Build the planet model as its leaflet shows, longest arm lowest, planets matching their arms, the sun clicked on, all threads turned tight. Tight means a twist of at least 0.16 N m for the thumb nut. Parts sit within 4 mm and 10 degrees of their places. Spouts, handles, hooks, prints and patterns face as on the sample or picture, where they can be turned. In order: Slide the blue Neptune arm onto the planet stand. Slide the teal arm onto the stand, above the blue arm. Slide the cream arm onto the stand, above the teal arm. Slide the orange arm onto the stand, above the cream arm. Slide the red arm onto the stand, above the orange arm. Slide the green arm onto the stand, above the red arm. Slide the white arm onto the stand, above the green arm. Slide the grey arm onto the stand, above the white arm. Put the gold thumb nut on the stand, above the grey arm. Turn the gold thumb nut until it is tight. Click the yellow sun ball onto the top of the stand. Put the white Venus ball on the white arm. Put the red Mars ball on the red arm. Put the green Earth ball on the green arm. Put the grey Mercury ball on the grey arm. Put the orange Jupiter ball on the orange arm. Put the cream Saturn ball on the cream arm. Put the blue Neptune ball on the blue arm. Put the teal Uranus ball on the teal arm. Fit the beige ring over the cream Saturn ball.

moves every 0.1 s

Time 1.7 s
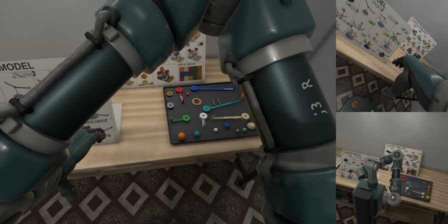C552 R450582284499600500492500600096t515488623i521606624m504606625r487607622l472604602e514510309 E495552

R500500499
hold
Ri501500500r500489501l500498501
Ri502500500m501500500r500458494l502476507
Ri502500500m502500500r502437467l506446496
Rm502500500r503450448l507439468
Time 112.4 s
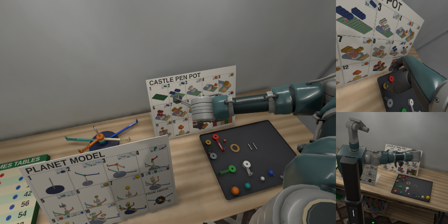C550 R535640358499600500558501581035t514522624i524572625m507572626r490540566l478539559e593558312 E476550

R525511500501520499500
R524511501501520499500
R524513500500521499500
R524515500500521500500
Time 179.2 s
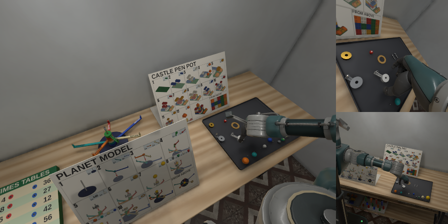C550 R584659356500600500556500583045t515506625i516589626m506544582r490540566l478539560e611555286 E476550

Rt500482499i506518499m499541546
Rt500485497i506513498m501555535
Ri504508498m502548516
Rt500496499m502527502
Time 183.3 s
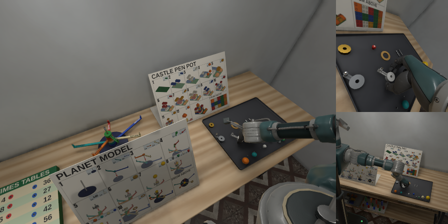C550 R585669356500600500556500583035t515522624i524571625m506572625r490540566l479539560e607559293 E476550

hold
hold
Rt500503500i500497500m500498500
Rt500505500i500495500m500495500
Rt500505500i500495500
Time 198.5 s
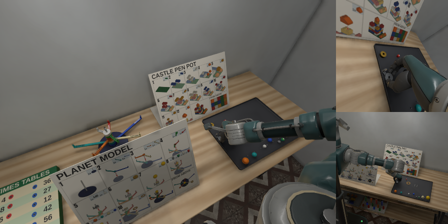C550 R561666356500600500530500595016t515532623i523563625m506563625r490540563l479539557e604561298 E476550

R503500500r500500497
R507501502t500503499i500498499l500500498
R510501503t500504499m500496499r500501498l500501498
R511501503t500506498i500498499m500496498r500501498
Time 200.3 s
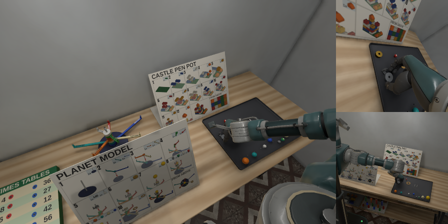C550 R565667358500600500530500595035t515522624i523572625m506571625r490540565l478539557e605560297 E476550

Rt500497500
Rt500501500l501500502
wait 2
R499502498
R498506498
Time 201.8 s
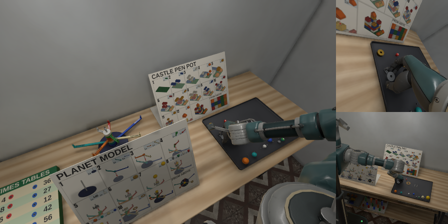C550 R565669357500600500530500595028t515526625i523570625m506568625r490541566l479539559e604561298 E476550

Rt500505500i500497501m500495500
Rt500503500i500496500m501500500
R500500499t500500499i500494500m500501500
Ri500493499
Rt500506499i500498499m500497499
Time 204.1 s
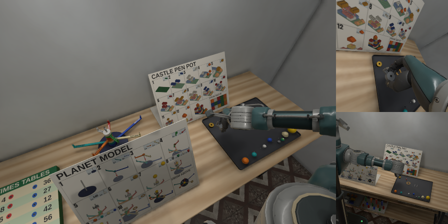C550 R557647360500600500521500598022t516529625i524566626m506566625r490542556l478542551e608556291 E476550

R454463513500484500500
R450468513500482501500
R448471512500481501500
R447474512500480500500e484498526
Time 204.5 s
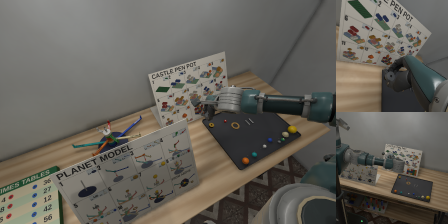C550 R538634366500600500497500600022t516529625i524566625m506566625r490542556l478542551e605556297 E476550

R446476510500479500500e481496528
R445478509500479500500
R447481507500479501500
R448482505500479501500
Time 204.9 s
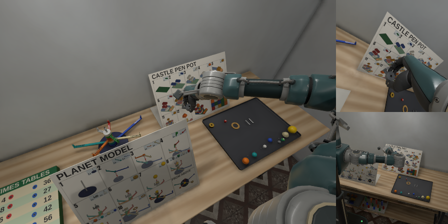C550 R517625369500600500469500595022t516529625i524566625m506566625r490542556l478542551e596555309 E476550

R449483503501479501500
R449484501501479500500e474494525
R450486500500480500500e473493524
R451487498500480500500
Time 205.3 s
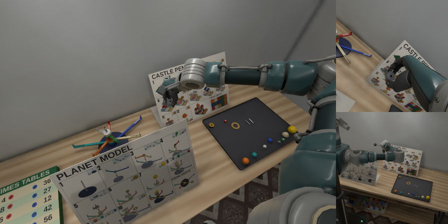C550 R497619371500600500443500582022t516529625i524566625m506566625r490542556l478542551e586553319 E476550

R452488496500479501500t501517495m500491497
R454489494500479501500
R454489493500479501500
R455491490500479500500e469494516
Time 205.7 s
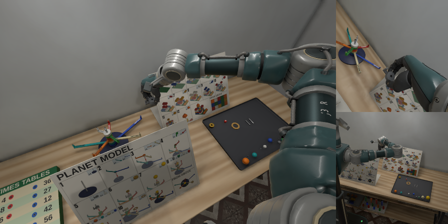C550 R478615369500600500422500563022t515529625i524566625m506566625r490542556l478542551e574552326 E476550

R455492489500479500500e469495515
R457492487500479500500e467497514
R457493485500480501500e469501512
R459495484500480501500e467501511
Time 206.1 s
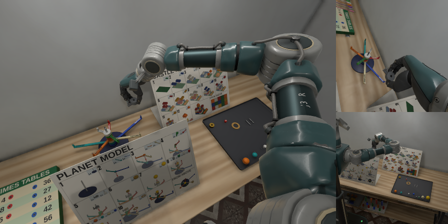C550 R461612364500600500407500538022t515529625i524566625m506566625r490542556l478542551e561550332 E476550

R459497482500479500500
R460498480501479500500
R461500478500479500500
R462504476500479501500
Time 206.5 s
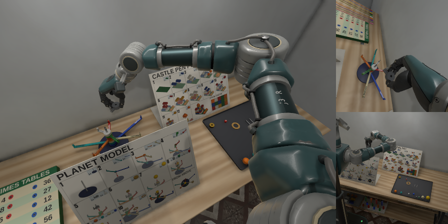C550 R445611357500600500400500510022t515529625i524566625m506566625r490542556l478542551e548552336 E476550

R464508475500480501500
R469514478500483501500
R476519482500486500500e472513501
R486523488500491500500e481512500
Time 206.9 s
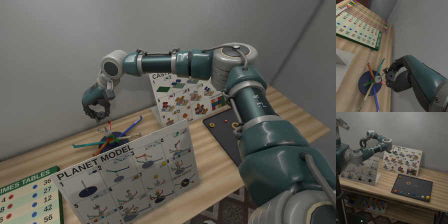C550 R433616349500600500401500485022t515529625i524566625m506566625r490542556l478542551e536558337 E476550

R494520493e492512499
R499512497
R500505498
hold
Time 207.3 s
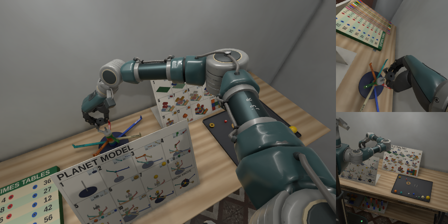C550 R431622348500600500402500482022t515529625i524566625m506566625r490542556l478542551e533561337 E476550

hold
hold
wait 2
R501505500501498500500
R501511500502496500500
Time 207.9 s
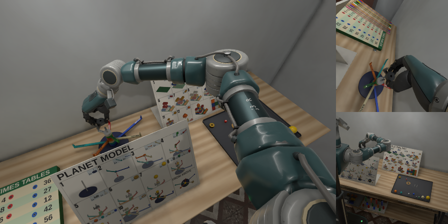C550 R431624348500600501402500480022t515529625i524566625m506566625r490542556l478542551e533562337 E476550

R501516500503496500500
R501516500
R501515499
R500512499
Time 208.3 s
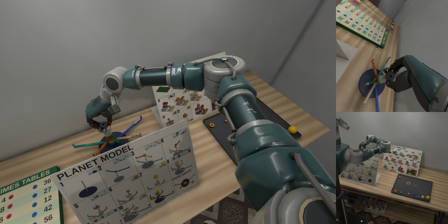C550 R432630348499600503402500478022t515529625i524566625m506566625r490542556l478542551e533565336 E476550

R499510498
R500511498
R500514499
R500518499
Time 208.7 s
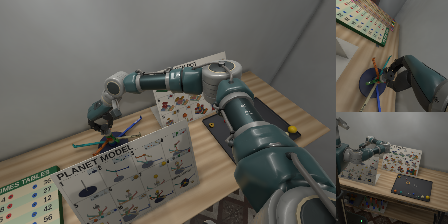C550 R431635349499600503402500478022t515529625i524566625m506566625r490542556l478542551e533568336 E476550

R500517498e495507499
R500513498
hold
hold
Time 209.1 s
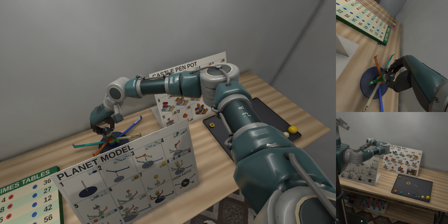C550 R432640348499600503402500478022t515529624i524566625m506566625r490542556l478542551e532570335 E476550

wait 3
Rt500508498i499495499m500495498
R500498499t501500500i500499500m500499500
Rt500499500i500501500m500501500
Rt500499500i500502500m500501500
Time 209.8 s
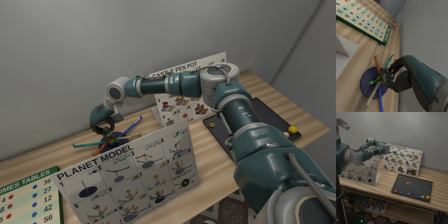C550 R432639348499600503402500478025t515527625i524567625m506568626r490542556l478542551e532570335 E476550

Rt500498500i500502500m500502500
Rt500497500i500502500m500502500
Rt500496500i500503500m500504500
hold
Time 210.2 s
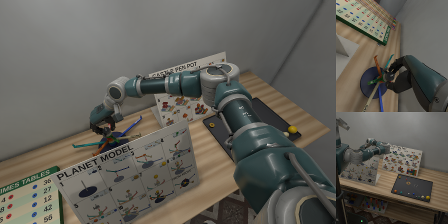C550 R432639349499600503402500478032t515524625i524571625m506571626r490542556l478542551e532570335 E476550

Rt500498500i500501500m500501500r500500503l501498502
R499500498r500499504l500499503
Rr500498507l500498506
Rr500500504l500499504
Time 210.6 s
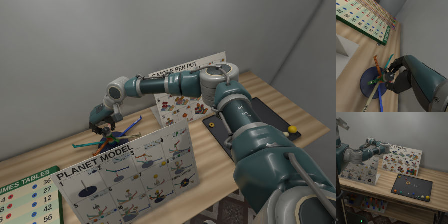C550 R431639349499600503402500478033t515523625i524571625m506571626r490541562l478540556e532570335 E476550

R500500498r500500504
Rl501500502
hold
R500498498t500501500i500498500m501498500r500500502
R499496498l500500501
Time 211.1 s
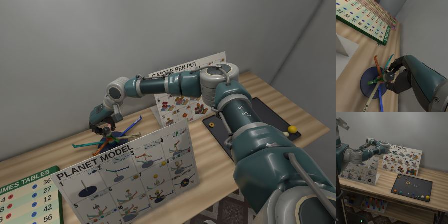C550 R432639348499600503402500478033t515523625i524571625m506571626r490541565l479539558e532570335 E476550

R499489499i500499500r500499501
R499479499l500500501
R502472500
R507471500500502500500
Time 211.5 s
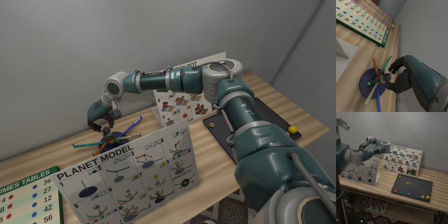C550 R432632348499600503402500478031t515524625i524570625m507569626r490540566l479539559e533567336 E476550

R517475503500507499500
R529480505500513500500e531479501
R540486508500518500500e542480498
R547490508500520500500
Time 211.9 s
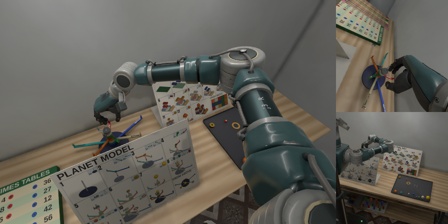C550 R442624351500600503400500493031t515524625i524570625m507569626r490540566l479539559e545559336 E476550

R548494509499521499500
R548497509499521499500
R548499510500521500500
R549500509500521500500e542494484
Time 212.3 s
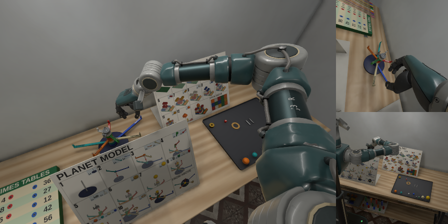C550 R461623355500600502402500522031t515524625i524570625m507569626r490540566l479539559e563556332 E476550

R549501509500521500500
R548501509500521500500
R548504509500521499500
R548504510499521499500
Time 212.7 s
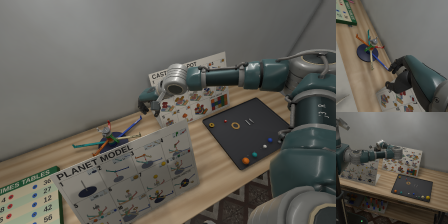C550 R481624360501600502413500549031t515524625i524570625m507569626r490540566l479539559e579555324 E476550

R548505510499521500500
R548505510500521500500
R548507509500521500500
R548507510500521500500
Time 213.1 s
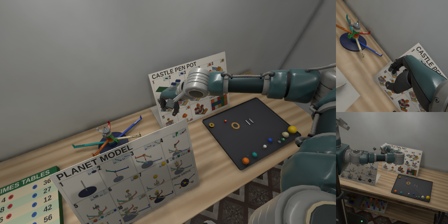C550 R501626364500600501431500572031t515524625i524570625m507569626r490540566l479539559e591556314 E476550

R548509510500521500500
R549510510500521499500
R549512509500521499500
R548513510500521500500
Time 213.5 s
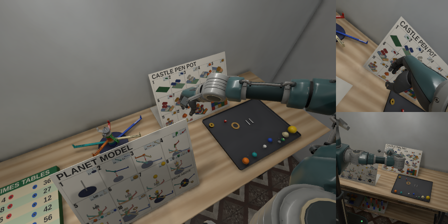C550 R520630369500600500455500589031t515524625i524570625m507569626r490540566l479539559e599557305 E476550

R548515510501521500500
R548518510501521500500
R548523509500520499500
R546530509500520500500
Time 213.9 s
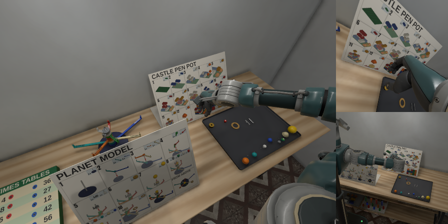C550 R540638373500600500482500598031t515524625i524570625m507569626r490540566l479539559e604557299 E476550

R540536508500517500500
R529541505500513499500e494505509
R516539502500507499500
R506531500501503500500
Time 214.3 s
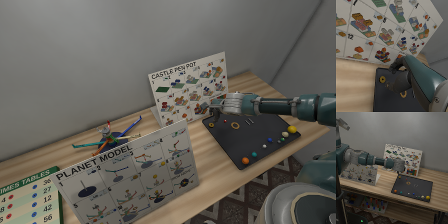C550 R552653376500600500500500600031t515524625i524570625m507569626r490540566l479539559e602560301 E476550

R502520498
R500508498
R499501499
hold
